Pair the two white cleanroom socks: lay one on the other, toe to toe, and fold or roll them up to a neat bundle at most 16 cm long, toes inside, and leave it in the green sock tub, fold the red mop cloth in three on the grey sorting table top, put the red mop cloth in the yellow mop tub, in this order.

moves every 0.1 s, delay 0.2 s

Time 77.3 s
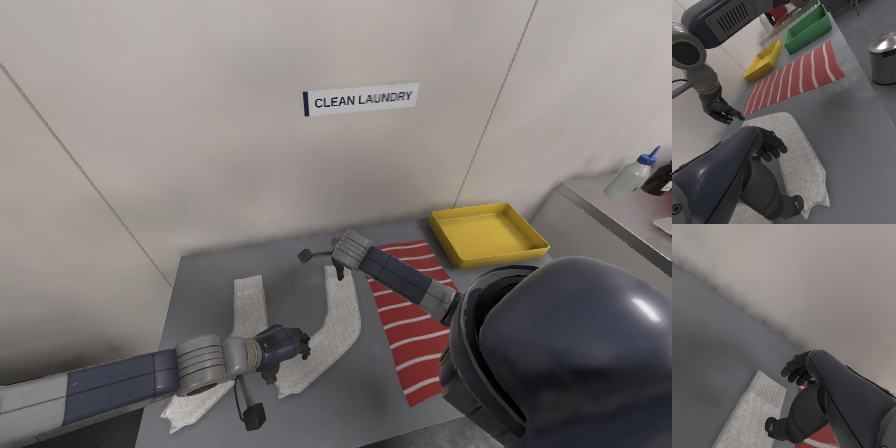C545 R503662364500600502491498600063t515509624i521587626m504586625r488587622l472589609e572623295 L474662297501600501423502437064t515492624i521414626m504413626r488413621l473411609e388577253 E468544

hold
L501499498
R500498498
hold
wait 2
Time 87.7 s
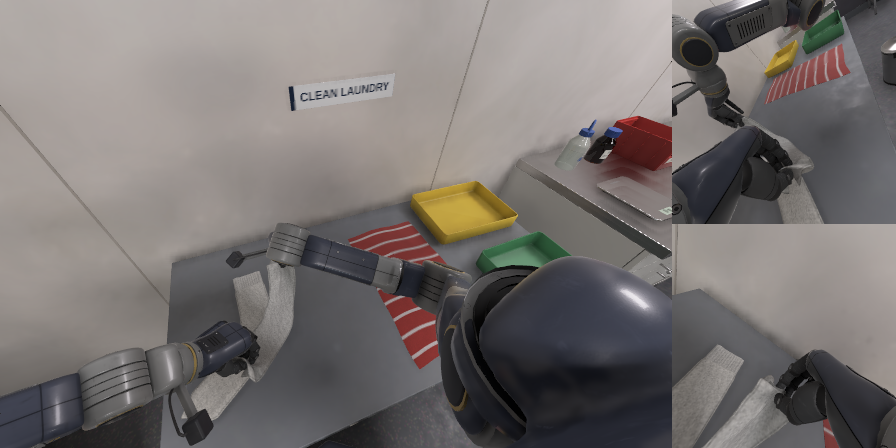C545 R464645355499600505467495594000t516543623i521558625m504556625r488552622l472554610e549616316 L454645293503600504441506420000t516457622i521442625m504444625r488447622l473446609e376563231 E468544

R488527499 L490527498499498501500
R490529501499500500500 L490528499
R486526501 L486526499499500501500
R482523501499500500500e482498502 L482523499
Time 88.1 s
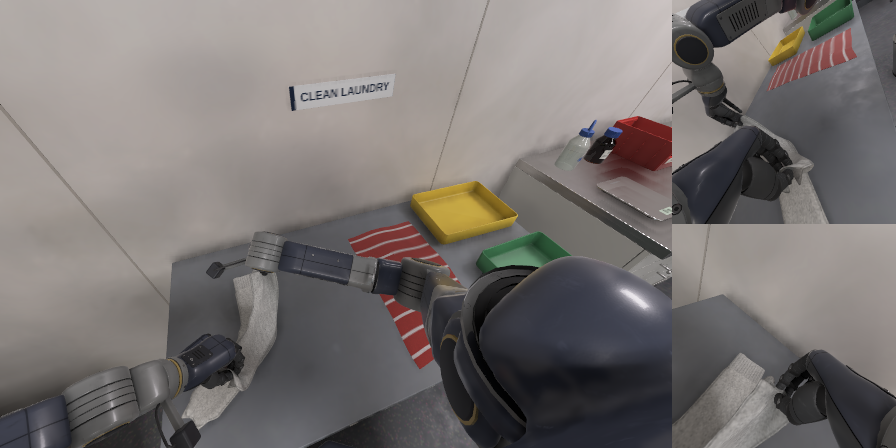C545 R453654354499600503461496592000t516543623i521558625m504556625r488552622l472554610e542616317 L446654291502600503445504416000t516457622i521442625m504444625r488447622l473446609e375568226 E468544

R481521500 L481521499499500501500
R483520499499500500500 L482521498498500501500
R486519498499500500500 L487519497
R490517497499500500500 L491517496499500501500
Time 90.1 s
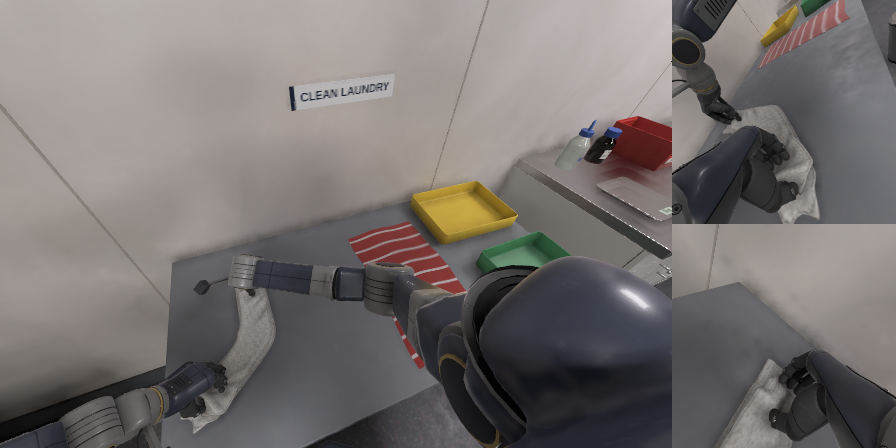C545 R438675358500600500461500592041t515519624i521575625m504575625r488571622l472573609e526616316 L431675286500600500445501416035t515476624i521426625m505426625r488429622l473427610e375573223 E468544

R500501503t500485499i500512499m501511500r500509500l500508500e497495503 L499501496t500510500i500487499m500487500r500490500l501493500
R499500503t500494500i500502500m500504500r500503500l500503500 L499501496r500494500l500494499
R500500502t501509501i500492501m500496500r500498500l500498500 Lm499493500
Rt500506501i500493501m500496500r500501500l500501500 Li500499500m499498501
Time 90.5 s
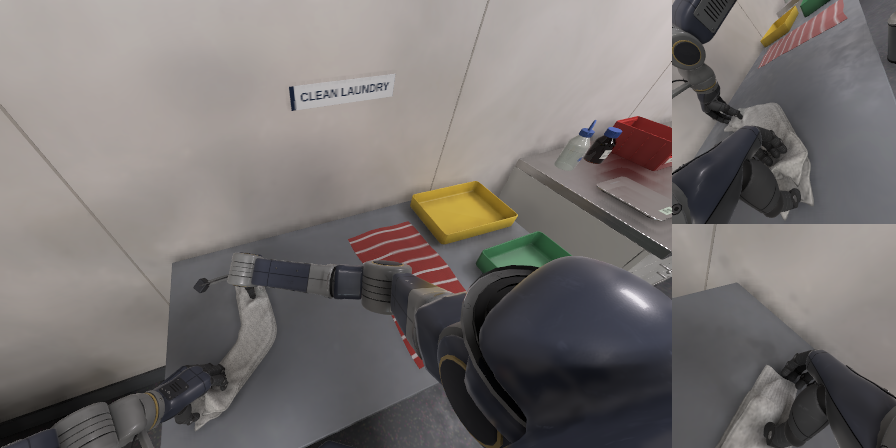C545 R437676360500600501461499592076t515500623i521592624m504591625r488583622l472585610e525614317 L430676284501600501445501416061t515487624i521411624m505411624r488418622l473417610e374572221 E468544

Rt500507501m500495501 L501500499i500502501m499501501l500499500
Rt500504501i500498501m500499501r500499500l500499500 Li500504501m500503501
Rt501511500i500494500m500498500r500496500l500496500 Li500505501m500504501
R501499500t500505500i500498500m500499500 L500500500t500498500i500503501m500499501
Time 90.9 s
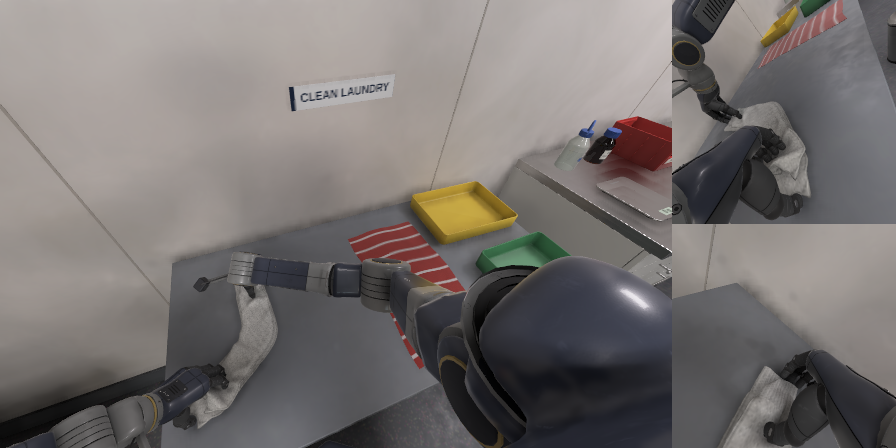C545 R437676360500600501461499592066t515505624i521585625m504586625r488584622l472586610e524614317 L429676283501600501445501416067t515490624i521408624m504408625r488416622l472413609e374572221 E468544

R501495500t500508500i500497500m500498500l500498500 L500495499t501492500i500505501m500501501l500501500
R502489501t500497500i500506500m500501500r500507500l501504500 L500489498t500498500i500502500m500501500r500501500
R504480502501499501500t500496500 L500481498501500500500t500504500i500502500m500506500r500498500l500498500
R510475503501497501500t500494500i500506500m500503500r500507500l500507499 L501475498m500504500
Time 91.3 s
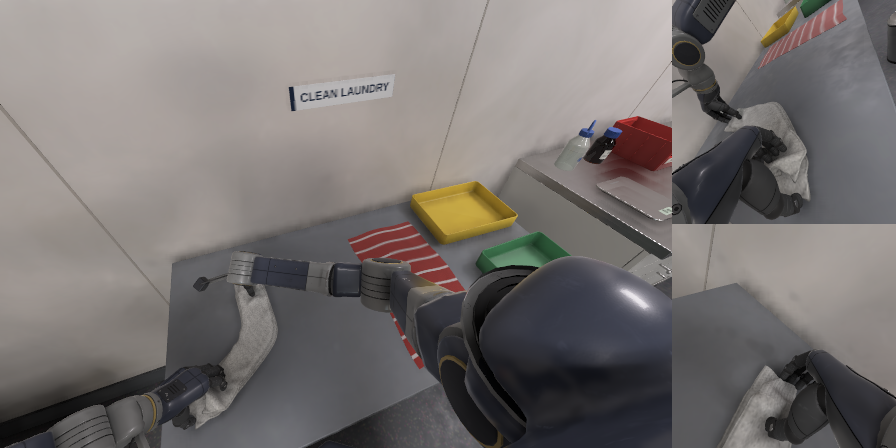C545 R437674360500600501461499592056t515512624i521581626m504584625r488580622l472582610e525614317 L429674283501600501445501416060t515486624i521413626m504409626r488416622l473414609e374570221 E468544

R524477504500492500500t500495500i500504500m500504500r500505500l500504499 L502476499
R538483506500488500500t500496500i500504500m500504500r500504500l500506499e543501503 L502481500m500501500
R548488508500485500500t500495500i500505500m500505500r500505500l500506498e552502499 L502486501
R553489508500483500500t500496500e555500495 L502488501l500501500
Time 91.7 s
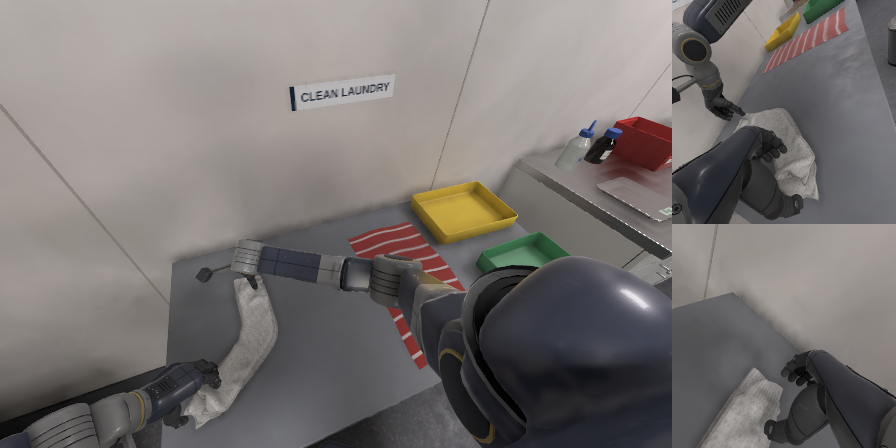C545 R444665362499600502454498589068t515506624i521588626m504588625r488589622l473589609e538614319 L429665283501600502445502416063t515492624i521414626m504414625r488414622l472411609e374561220 E468544

R554490508499482499500t500494500i500506500m500506500r500506500l500504498 L502488500
R554490508499482499500i500504500m500504500r500504500l500502499 L502488500t500499500r500501500
R554489508499482500500t500494500i500506500m500506500r500506500l500503499 L501488500i500501500m500501500
R554489508499482500500 L501488500i501500500
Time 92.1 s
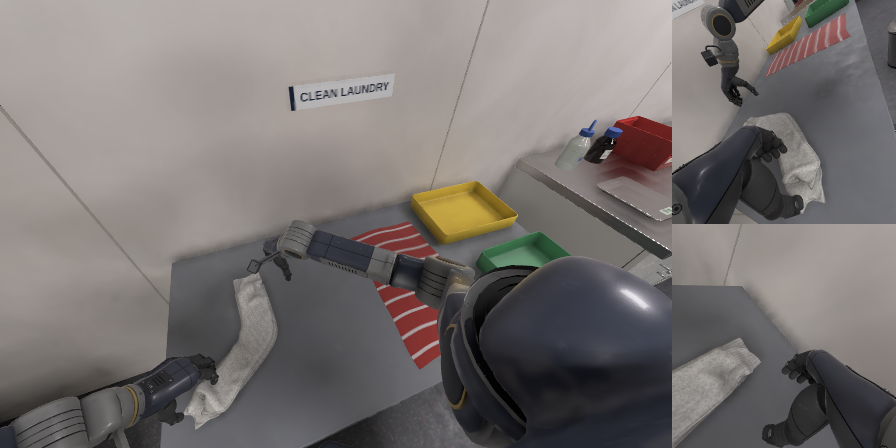C545 R466660365499600501433499574080t515500624i521594626m504594625r488595622l473595607e561613315 L429659283501600502445502416063t515492624i521414626m504414625r488414622l472412609e374555221 E468544

R554490509499482499500t500494500i500506500m500506500r500506500l500504498e539482492 L501488500t500494500i500503500m500502500
R549491508500484499500l500504498e531483493 L501489500t501500500i500501500m500501500
R529494505500490500500m500503500e516490496 L501494500t500501500
R509498501 Le499501499
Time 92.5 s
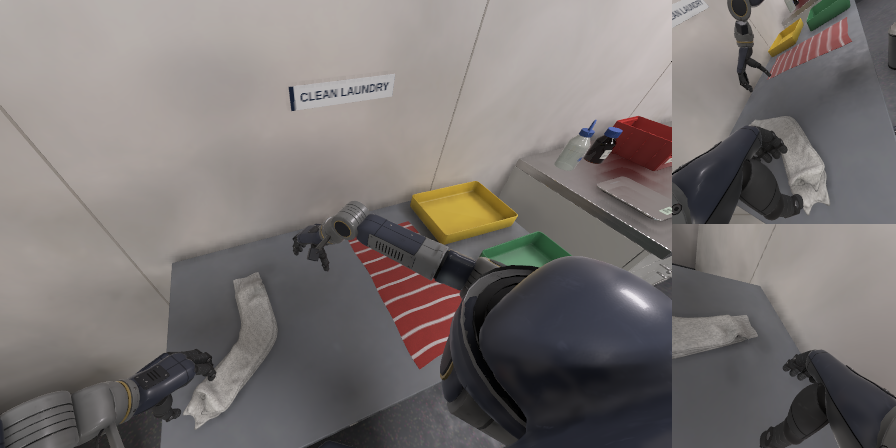C545 R490656368500600501416499554093t515493624i521601625m504600625r488601622l472599605e578607309 L429654284501600502445502416058t515489624i521416626m504416626r488415622l472412609e376548222 E468544

R504499500499498499500t500497499i500502499m500504500r500504500l500503499 L499500499l500501500
R519496502499493499500 L499495499
R535493505500489500500 L501492500
R529494504500492500500 L502493500
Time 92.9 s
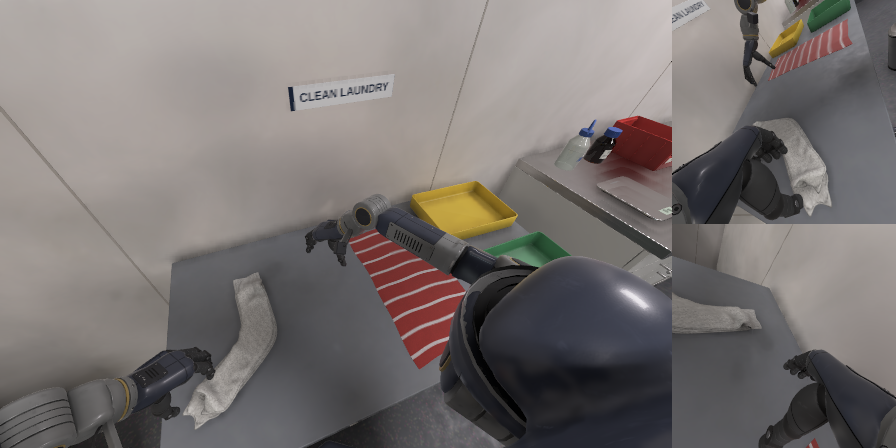C545 R496655369500600500411500546096t515490624i521603625m504604625r488605622l472602603e581606308 L430653284501600501445502416060t515491624i521416626m504416626r488415622l472413609e376547222 E468544

R512497501500497500500 Le500501498
R502499500500499500500t501499500i500501500m500501500r500501500l499502499
R505498500500498500500 L500499499
R511497501500496499500i500501500 L500497499
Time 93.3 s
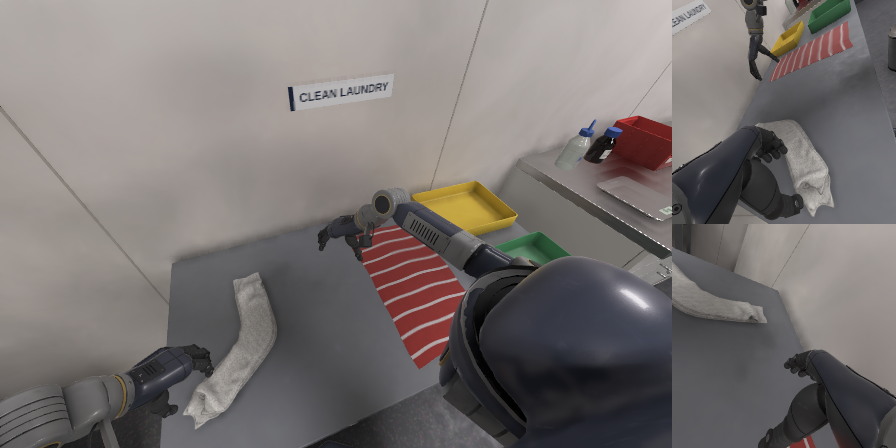C545 R505653370499600501407499538096t515488623i521605624m504606625r488606622l472602603e583605306 L429650284501600501445502416060t515491624i521416626m504416626r488415622l472413609e375546221 E468544

R511498501
R505498500500499500500
hold
hold
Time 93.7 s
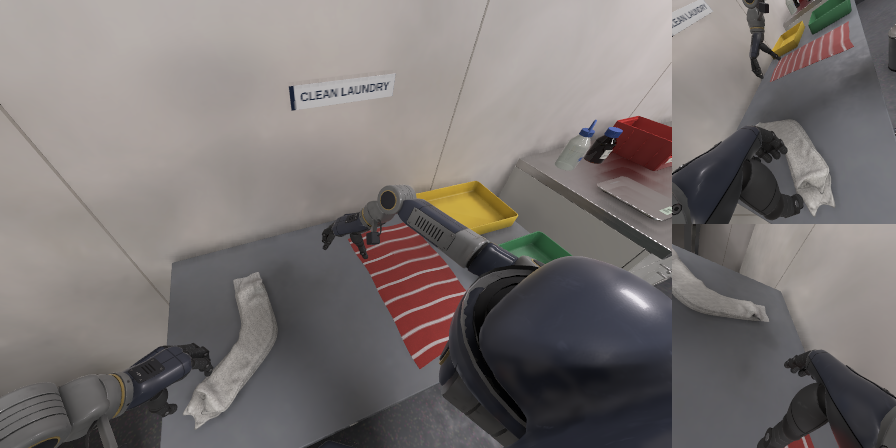C545 R509652371500600500406500534096t515488623i521606624m504606625r488607622l472604602e584604306 L430650284501600501445502416060t515491624i521416626m504416626r488415622l472413609e376545221 E468544

hold
hold
R500500499
R500500498
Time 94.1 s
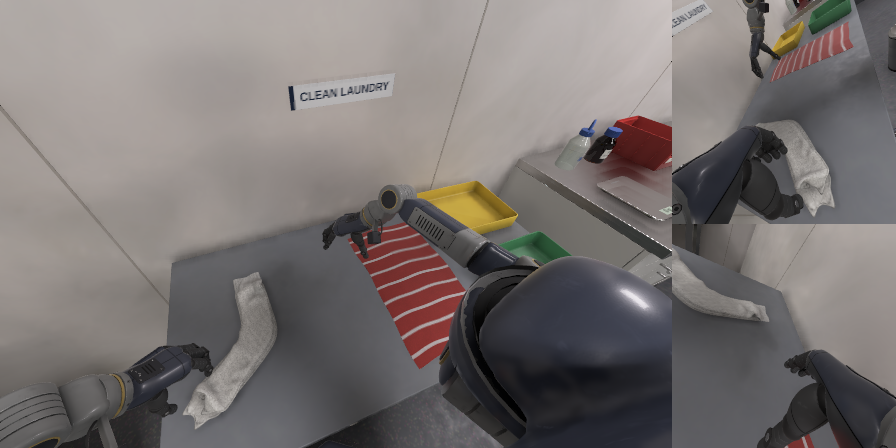C545 R509652371500600500406500534096t515488623i521606624m504606625r488607622l472604602e584604306 L430650284501600501445502416060t515491624i521416626m504416626r488415622l472413609e376545221 E468544

hold
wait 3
L503499499500498498500
L506498500499495495500
L509497501498492491500
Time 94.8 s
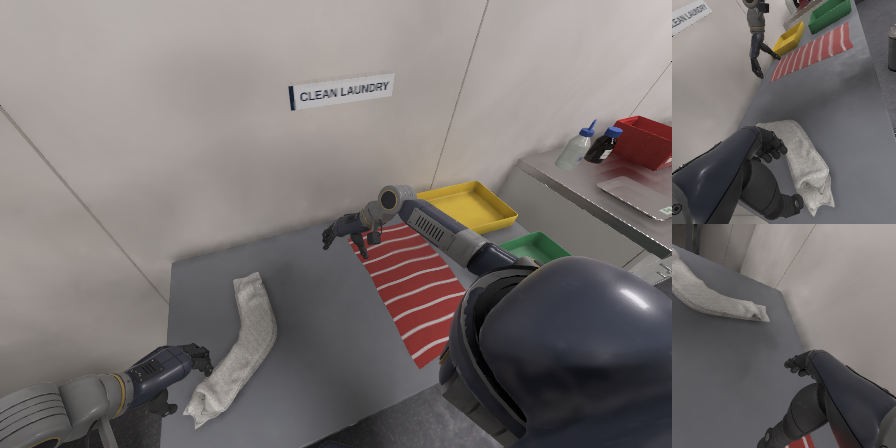C545 R508652371500600500406500534096t515488623i521606624m504606625r488607622l472604602e584604306 L430650284501600501445502416060t515491624i521416626m504416626r488415622l472413609e376545221 E468544

L512495502498488487500
L514493504497485483500
L516490505496482480500
L517488509495479476500
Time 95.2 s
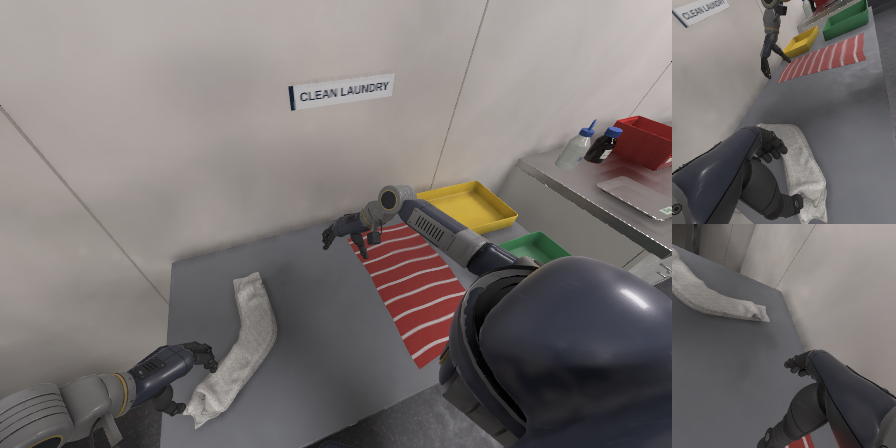C545 R508652371500600500406500534096t515488623i521606624m504606625r488607622l472604602e584604306 L435648285517599499459507409060t515491624i521416626m504416626r488415622l472413609e375548219 E468544

L518485511494476472500e497516492
L515481515493473469500e495522486
L513477518493471465500e496523486
L507474521493469462500e498521487
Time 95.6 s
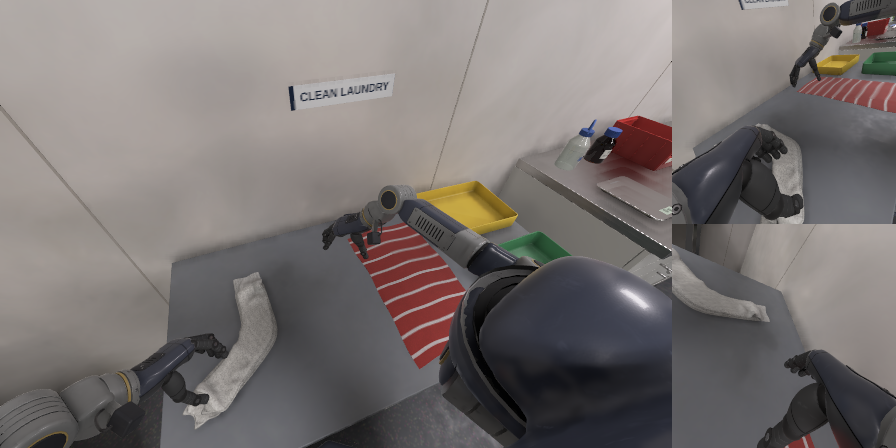C545 R508653371500600500406500534096t515488623i521606624m504606625r488607622l472604602e584604306 L443642290552585503494506400060t515491624i521416626m504416626r488415622l472413609e373555215 E468544

Re499501501 L501473524492467459500e498523487
L492472525491465456500e499525485
L483472525491464453500e500526483
L473474524491463450500
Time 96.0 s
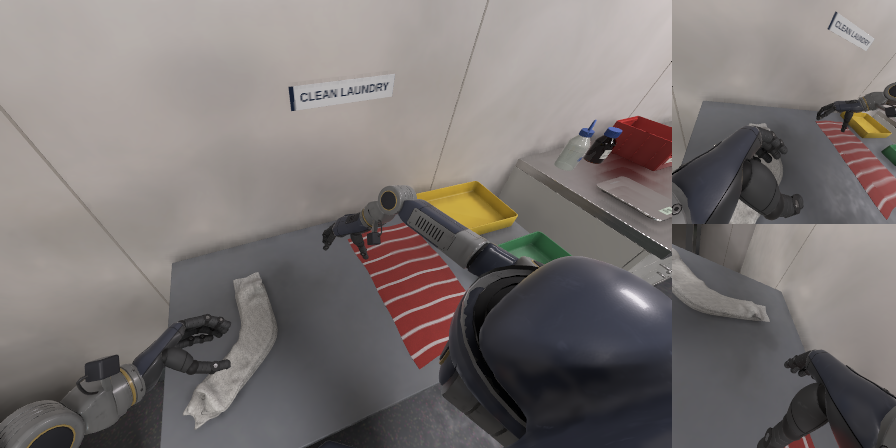C545 R508653371500600500406500534096t515488623i521606624m504606625r488607622l472604602e584604306 L447631299583551524534487407060t515491624i521416626m504416626r488415622l472413609e372562211 E468544

L464480521491463448500
L456487517492462446500
L451495511492462445500
L449504504493462445500
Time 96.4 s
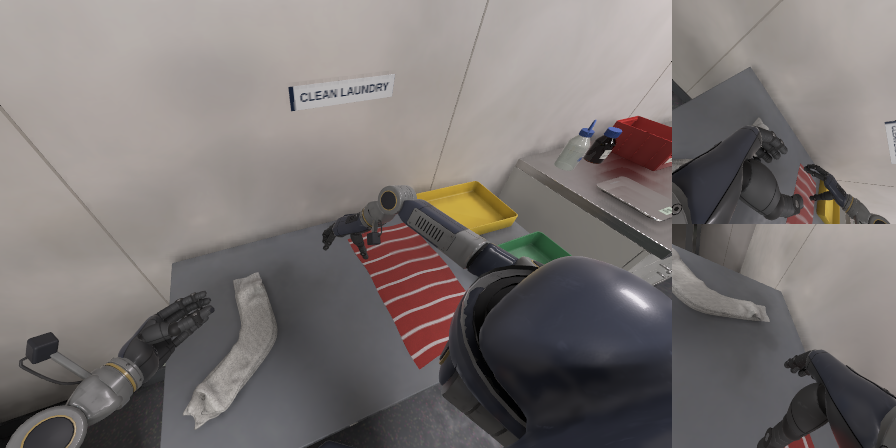C545 R508653371500600500406500534096t515488623i521606624m504606625r488607622l472604602e584604306 L433617313569489572549434443060t515491624i521416626m504416626r488415622l472413609e374577202 E468544

L450512496493462445500
L454520489494463446500
L461527484494465447500
L470532480494466449500
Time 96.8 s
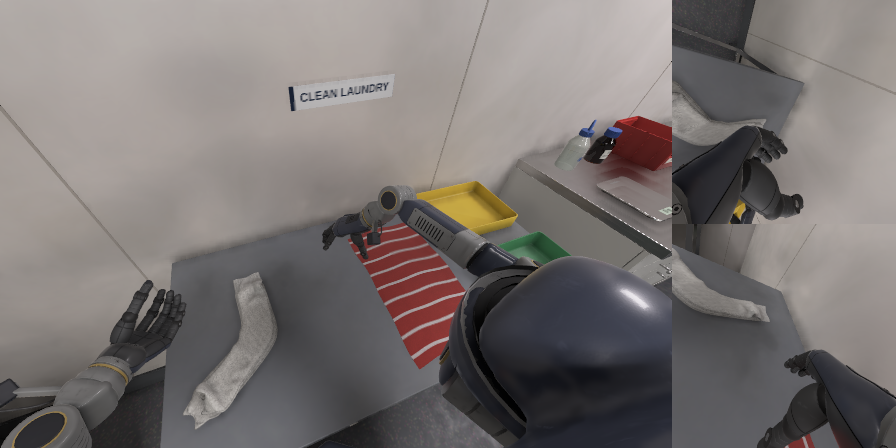C545 R508653371500600500406500534096t515488623i521606624m504606625r488607622l472604602e584604306 L411618316508469595509405469060t515491624i521416626m504416626r488415622l472413609e376586196 E468544

L479533477494468452500
L489533475493470454500
L498532474493472456500
L506529475493473458500
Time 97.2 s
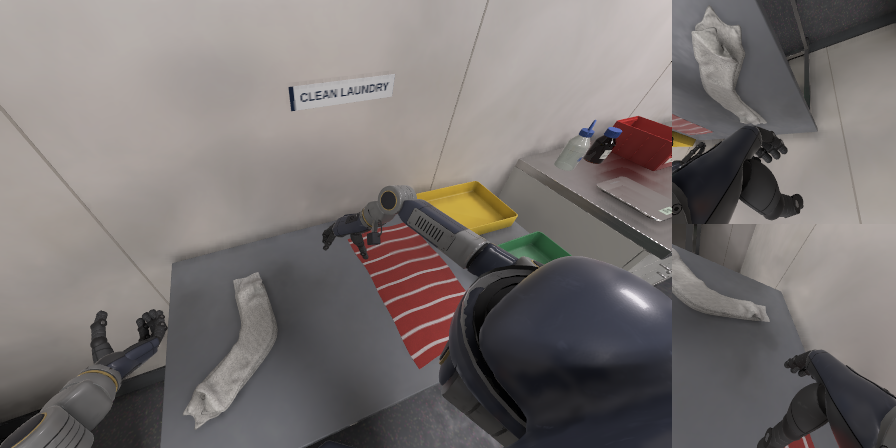C545 R508653371500600500406500534096t515488623i521606624m504606625r488607622l472604602e584604306 L394635307441505580448421467060t515491624i521416626m504416626r488415622l472413609e382596189 E468544

L513526476493475460500
L518521478493478463500
L522517480492480465500e509512494
L525512482492482466500e509511495
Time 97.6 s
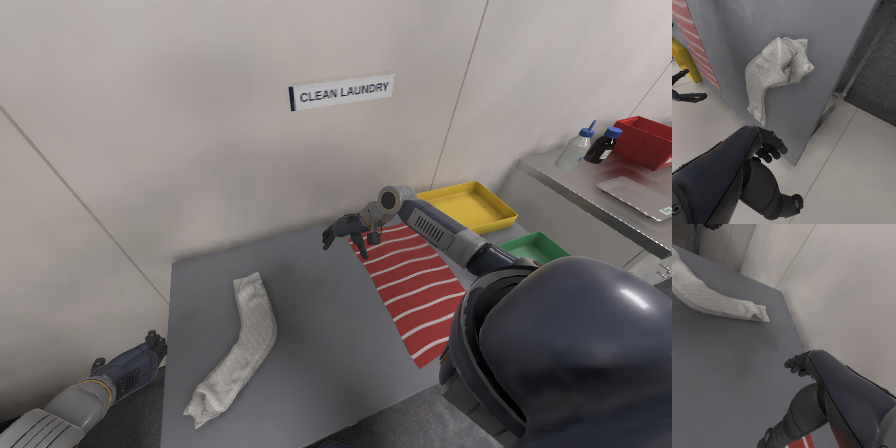C545 R508653371500600500406500534096t515488623i521606624m504606625r488607622l472604602e584604306 L395648296432549554427453451060t515491624i521416626m504416626r488415622l472413609e385600186 E468544

L527507484493483468500e507508496
L527503486493485471500
L526500488494487474500
L524497491494489476500
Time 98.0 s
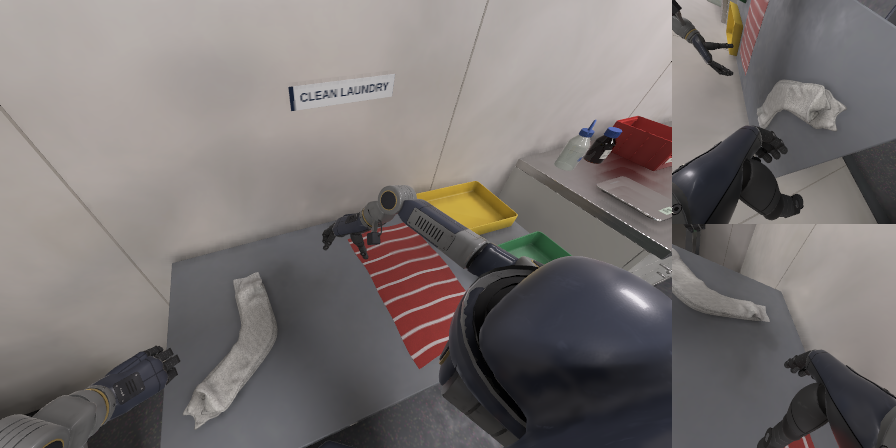C545 R508653371500600500406500534096t515488623i521606624m504606625r488607622l472604602e584604306 L408655287458587526428487432060t515491624i521416626m504416626r488415622l472413609e389605183 E468544

L522495492495491479500
L519495493495492482500
L517494495496493485500
L513494496497495487500e501501500
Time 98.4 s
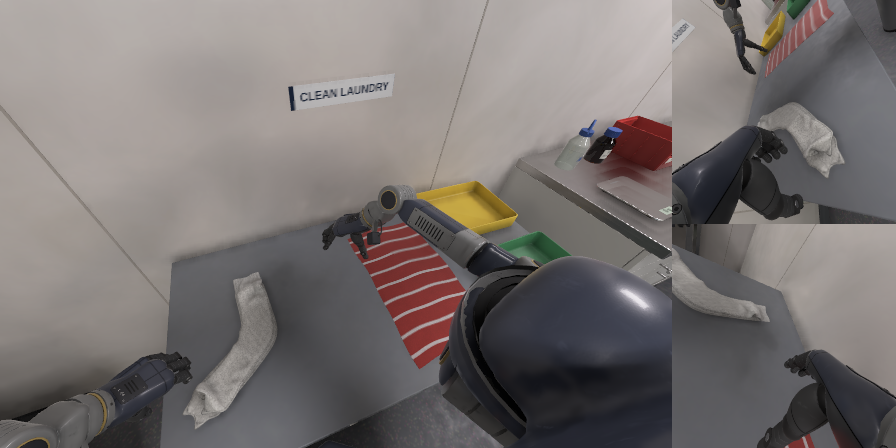C545 R508653371500600500406500534096t515488623i521606624m504606625r488607622l472604602e584604306 L418654283484598515437501422060t515491624i521416626m504416626r488415622l472413609e392607181 E468544

L510495497498497490500
L506497497498498494500
L503498498
hold
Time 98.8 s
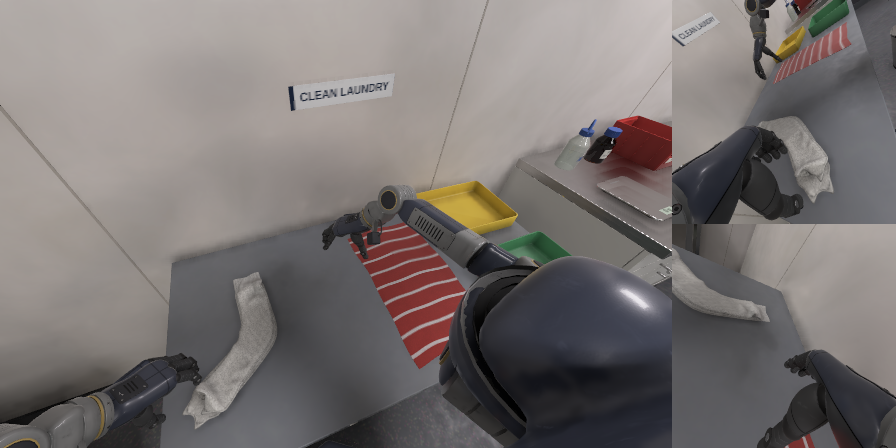C545 R508652371500600500406500534096t515488623i521606624m504606625r488607622l472604602e584604306 L425652281504600508445509417060t515491624i521416626m504416626r488415622l472413609e393608180 E468544

hold
L501505499
L501511499
L500519499
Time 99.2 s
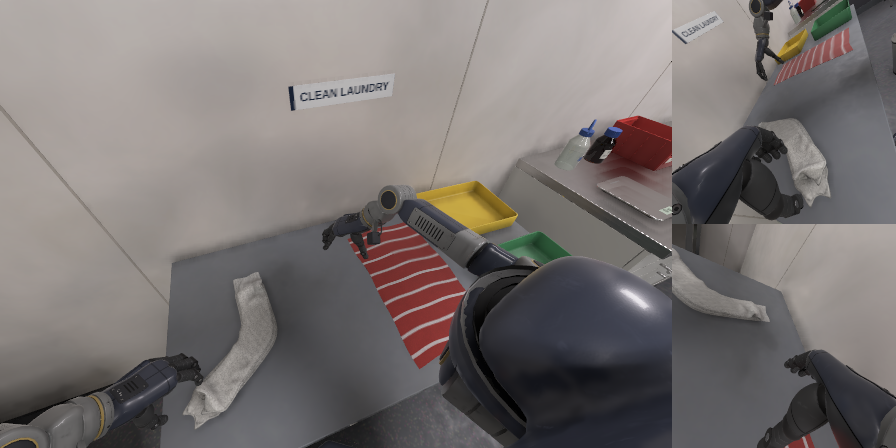C545 R508652371500600500406500534096t515488623i521606624m504606625r488607622l472604602e584604306 L426652281505600508445509417060t515491624i521416626m504416626r488415622l472413609e393608181 E468544

L500526499
L500531499
L500531499
L500528499
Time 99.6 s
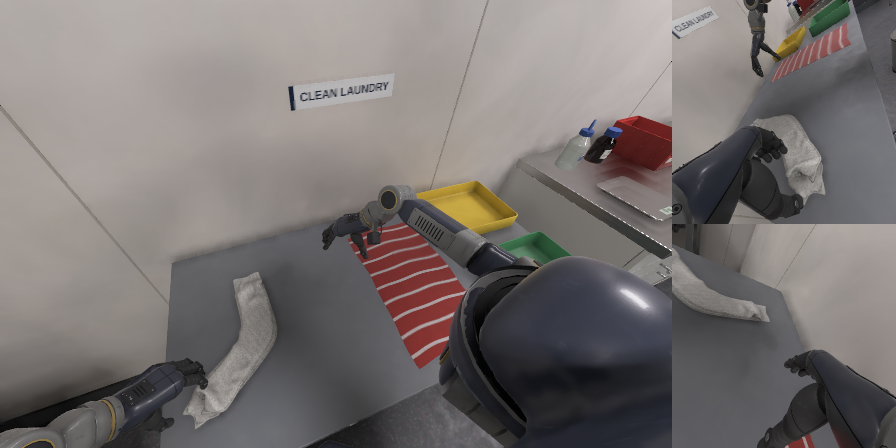C545 R508652371500600500406500534096t515488623i521606624m504606625r488607622l472604602e584604306 L426660281505600507445509417060t515491624i521416626m504416626r488415622l472413609e395611180 E468544

L501523499501500499500
L500518499
L500512499
L500507499
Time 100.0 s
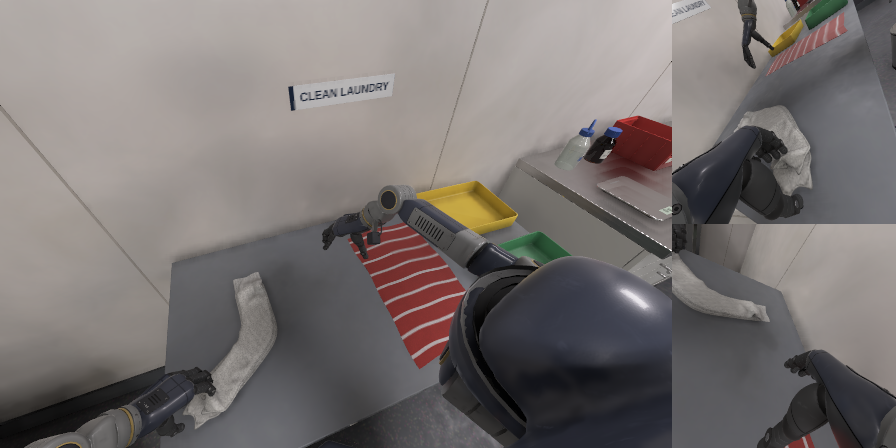C545 R508652371500600500406500534096t515488623i521606624m504606625r488607622l472604602e584604306 L426673281506600508445510417060t515491624i521416626m504416626r488415622l472413609e399615180 E468544

L500505499t500496500i500503500m500503500r500504500l500503500
L501505499t500495500i500502500m500502500r500507500l500506500
L501505500t501489500i500505500m500503500
L501505501t501484499i500507499m500504499r500504500l500504500
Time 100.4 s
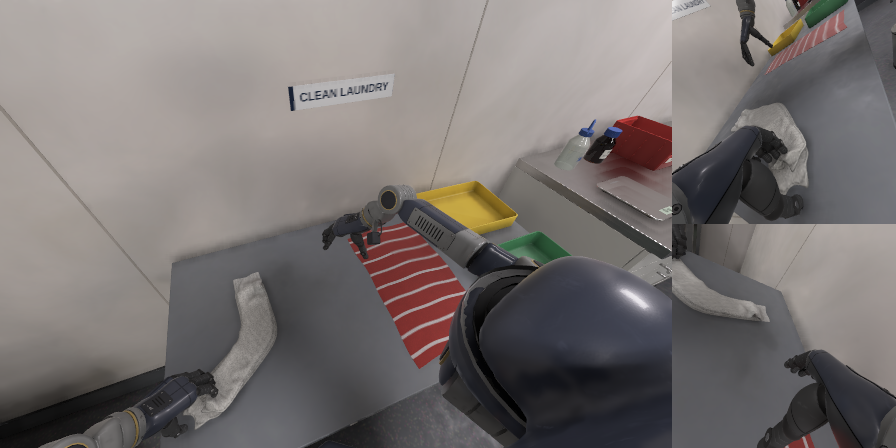C545 R508652371500600500406500534096t515488623i521606624m504606625r488607622l472604602e584604306 L426675281505600508446510417059t515491624i521417626m504417626r488417622l472415609e399615181 E468544

L502504502502500499500t501486499i500505499m500503499r500502500
L503504502t501483498i500506499m500504499r500503500l500503500
L503504502i500505500m500504500r500505500l500505500
L503503502502500499500t501489499i500506500m500505500r500505500l500505500
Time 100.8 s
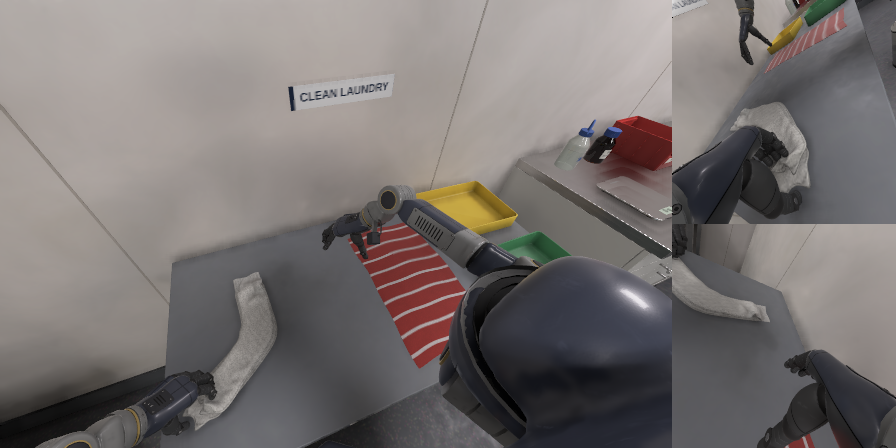C545 R508653371500600500406500534096t515488623i521606624m504606625r488607622l472604602e584604306 L426675282505600508446509417047t515483624i521423625m504421625r488422622l472420609e399615182 E468544

Lt500494500m500504500r500505500l500505500
L502502501501500499500t500491499i500506499m500505500r500505500l500504500
L502502501501500499500t500492499i500506499m500506500r500505500l500504500
L502501502501500499500t500493499i500506500r500504500l500504500
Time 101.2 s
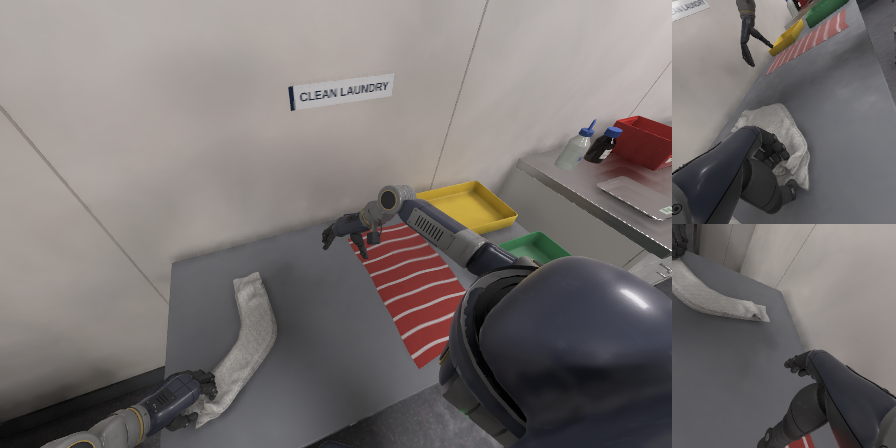C545 R508652371500600500406500534096t515488623i521606624m504606625r488607622l472604602e584604306 L427676282506599510446511417029t516472622i521429625m504426624r488427622l472426609e400616181 E468544

L502501501501500499500t500495499i500505500m500505500r500504500l500504500
L502501501t500495499i500505500m500504500r500504500l500505500
L501500500501500500500t500495499i500505499m500504500r500504500l500504500
L501500500i500505499m500504500r500504500l500504500
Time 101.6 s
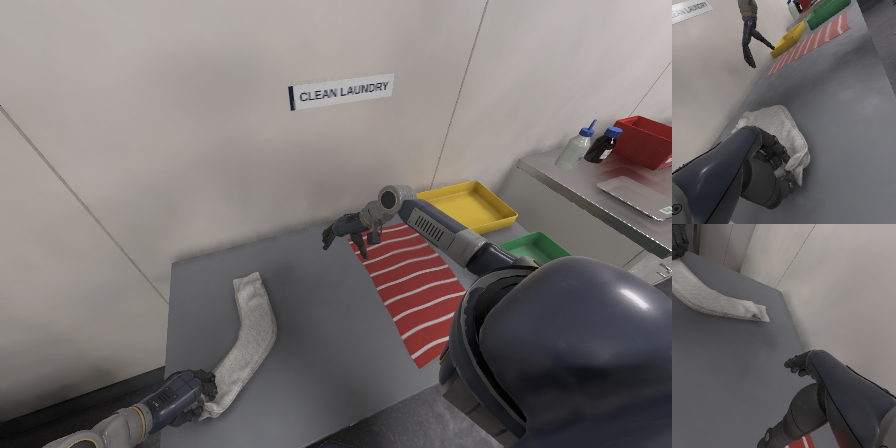C545 R508652371500600500406500534096t515488623i521606624m504606625r488607622l472604602e584604306 L428676283507599511446513417014t516463621i521436624m504433624r488434622l472432609e400617182 E468544

L501501501501500499500t500496499r500504500l500503500
L502501501i500504499m500503500l500503500
L502500501t501496499m500503500r500502500l500503500
L502500501t501496499i500503500r500502500
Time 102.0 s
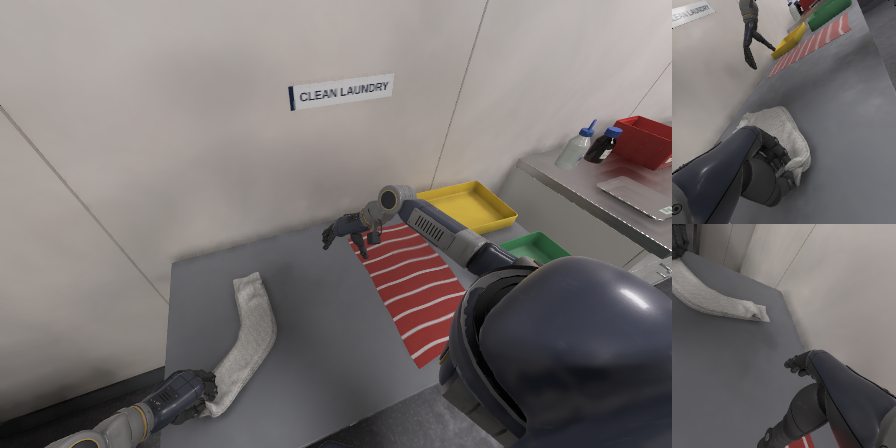C545 R508652371500600500406500534096t515488623i521606624m504606625r488607622l472604602e584604306 L428676284508599513446515417007t516460621i521440624m504437624r488439622l472436609e401617182 E468544

L501500501t501495499i500504500
L501499500m500502500r500502500l501501500
L501498500501500500500t501494499i499505499r500502500l501502500
L501495500t501493498m500503500
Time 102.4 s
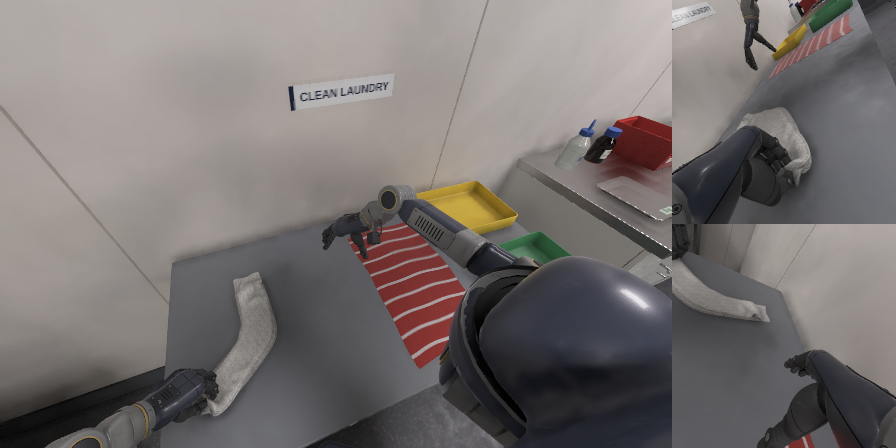C545 R508652371500600500406500534096t515488623i521606624m504606625r488607622l472604602e584604306 L429676285508599513446515417005t516460621i521441624m504440624r488441622l472439609e401618183 E468544

L501492500i499506499r500502500l500502500
L501489500t501493497i500506498m500503499r500502500l500502500
L501488500t501492497i500507498r500502500l500502500
L501490501l500502500
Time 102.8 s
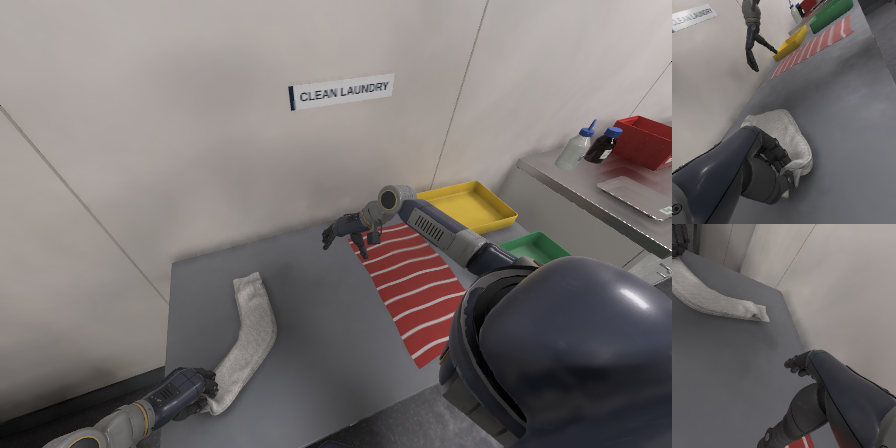C545 R508652371500600500406500534096t515488623i521606624m504606625r488607622l472604602e584604306 L429674285508599513446516417003t516459622i521441625m504441624r488443622l473441609e401617182 E468544

L501492501m500502500
hold
Lr500501500
Lm500502499
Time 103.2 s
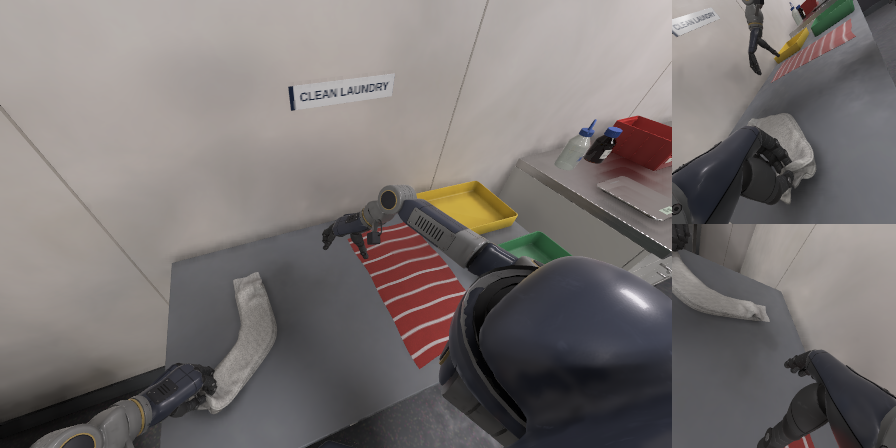C545 R508652371500600500406500534096t515488623i521606624m504606625r488607622l472604602e584604306 L430670286508599513446516417003t516459622i521441625m504442624r488445622l473443609e400617183 E468544

Li500507498
L500499499t501491497
L502494502499498500500
L505487506499494500500
L510479513498490501500i499508497m500502499l500501500
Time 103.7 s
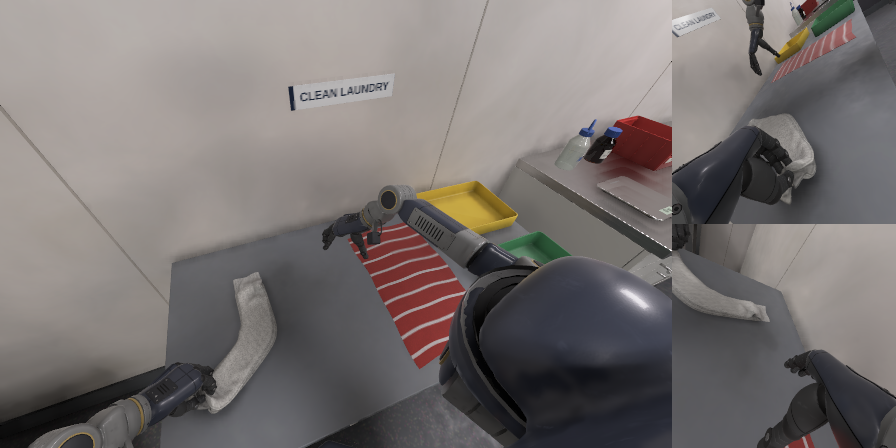C545 R508652371500600500406500534096t515488623i521606624m504606625r488607622l472604602e584604306 L429669286508599513446515417002t516459622i521441625m504443624r488446622l473443609e400617183 E468544

L513473519497488501500r500501500
L517472525498487501500
L519475530498487501500
L521481533498489501500
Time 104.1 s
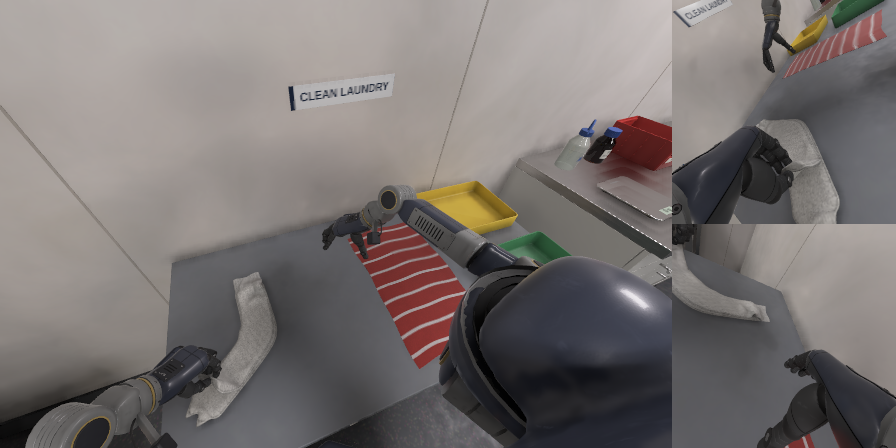C545 R508652371500600500406500534096t515488623i521606624m504606625r488607622l472604602e584604306 L434659293505599511459512409002t515459622i521441625m504443624r488446622l472444609e401620188 E468544

L520487535498490501500
L514494538498489501500
L507500540498489501500
L501507540498489501500e498491544
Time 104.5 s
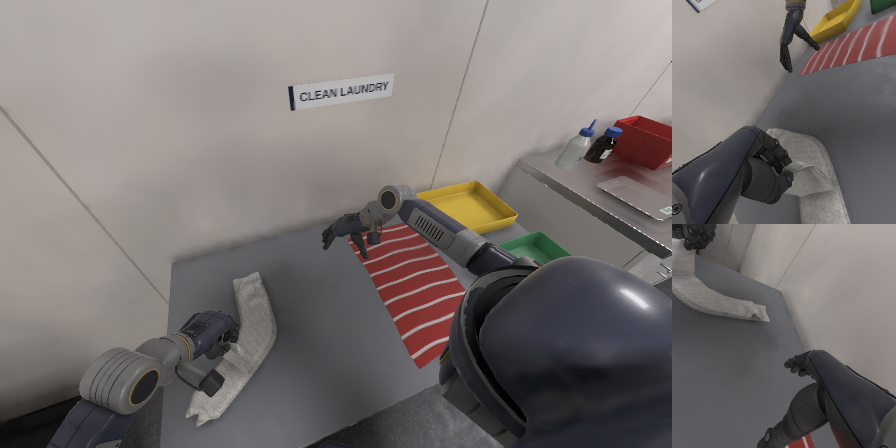C545 R508652371500600500406500534096t515488623i521606624m504606625r488607622l472604602e584604306 L442652308502600508475508404002t515459622i521441625m504443624r488447622l472444609e405626207 E468544

L497514539498488500500e500490539
L495521535499488500500
L496527530499489500500
L496528522499489500500
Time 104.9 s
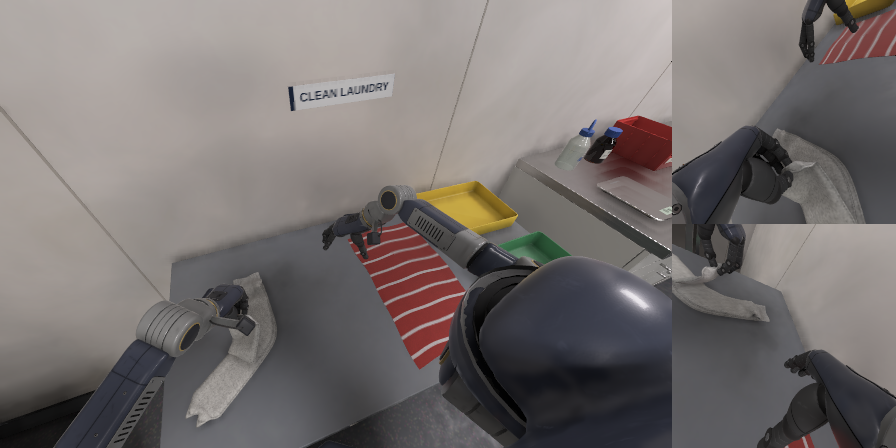C545 R508653371500600500406500534096t515488623i521606624m504606625r488607622l472604602e584604305 L443657325501600503492503400002t515459622i521442625m504443624r488447622l472444609e406624227 E468544

L497527514499490500500
L497522509500493500500
L498515507501496500500t502491497
L498507506501498501500t502495499i500505499m501501500r500498500l500498500
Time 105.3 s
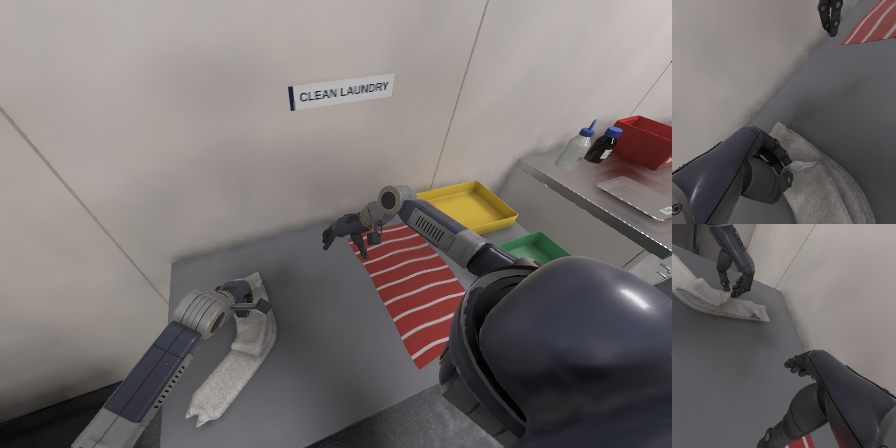C545 R508653370500600500406500534096t515488623i521606624m504606625r488607622l472604602e584604305 L442669334501600501507501400002t515459622i521442625m504443624r488447622l472444609e410624235 E468544

L499502505502499501500t501504501i500499500m500496501r500493500l500493500
L498500506503499500500t501511502i500494500m500493501r500489500
L499500506503500500500t500510502i500495500m500494501r500492500l500493500
L498499508503500501500t500512501i500491500m500492500r500491500l500492500
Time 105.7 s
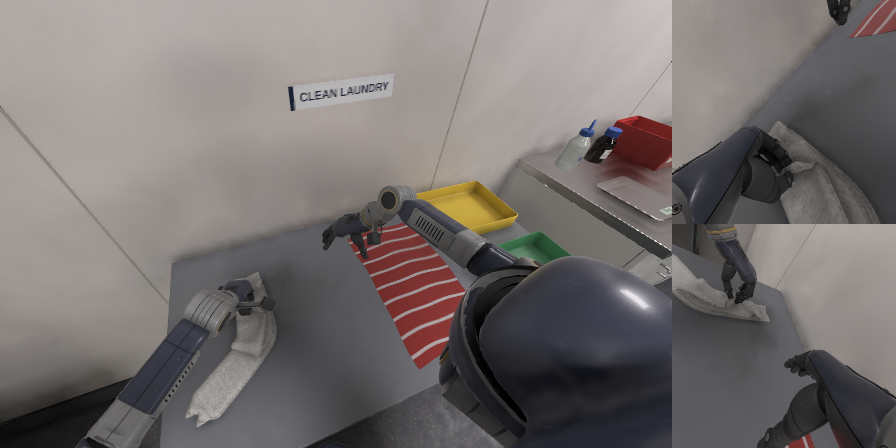C545 R508653370500600500406500534096t515488623i521606624m504606625r488607622l472604602e584604305 L442672338500600503511503401008t515463623i521440625m504440625r488440622l472439609e412624237 E468544

L498498511503500500500t500505500i500496500m500497500r500496500l500494500
L498498513504500500500t500508500i500493500m500493500r500493500l500491500
L498499514504500501500t500503500i500497500m500497500r500496500l500495500e499493511
L497496515503500501500t500507500i500493500m500492500r500492500l500492500
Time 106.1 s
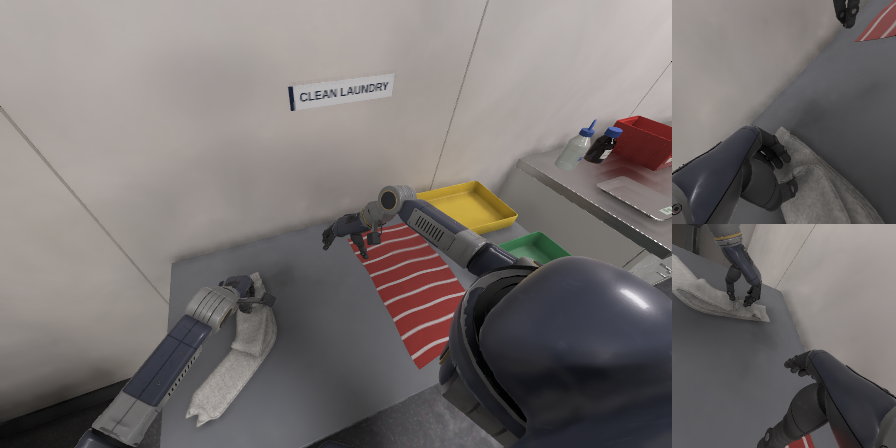C545 R508653370500600500406500534096t515488623i521606624m504606625r488607622l472604602e584604305 L441671343500600508510508401026t515474624i521432625m504433625r488432622l472431609e413623240 E468544

L497491515502500500500t500503500i500497500m500496500r500497500l500497500
L498483514t500508500i500492500m500492500r500492500l500492500
L499476512499500500500t500504500i500497500m500497500r500497500l500497500
L499478508t500507500i500494500m500494500r500494500l500494500
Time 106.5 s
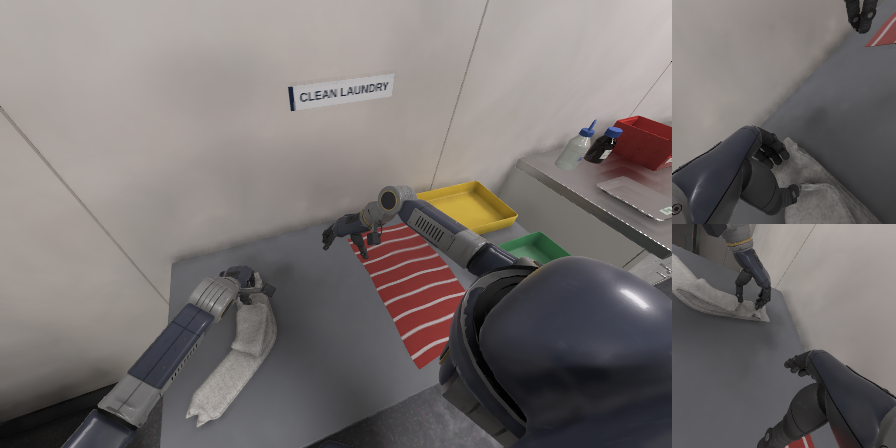C545 R508653370500600500406500534096t515488623i521606624m504606625r488607622l472604602e584604305 L440668350499599510510510401039t515480624i521426625m504425625r488425622l472423609e412619246 E468544

L499485504499500500500
L499492501
hold
hold
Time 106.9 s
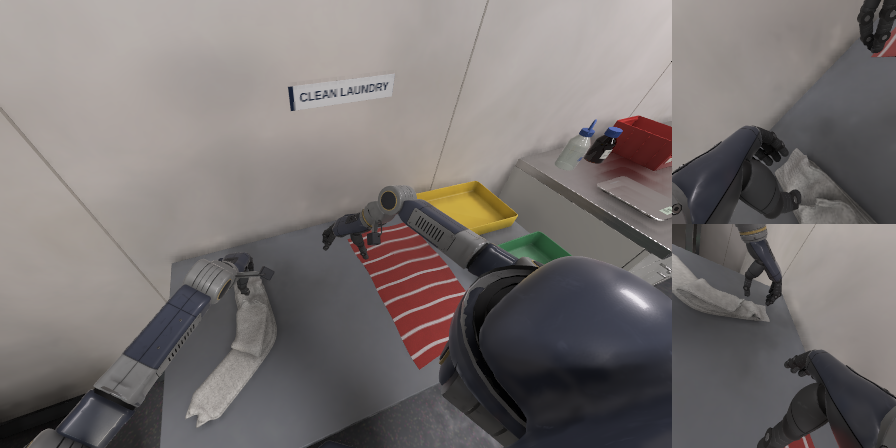C545 R508653370500600500406500534096t515488623i521606624m504606625r488607622l472604602e584604305 L440661353499600509510509401051t515486624i521421625m504420625r488420622l472418609e411616249 E468544

hold
hold
hold
L499500498
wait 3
L501497492
L503494483t500501500i500499500m500499500r500499500l500499500
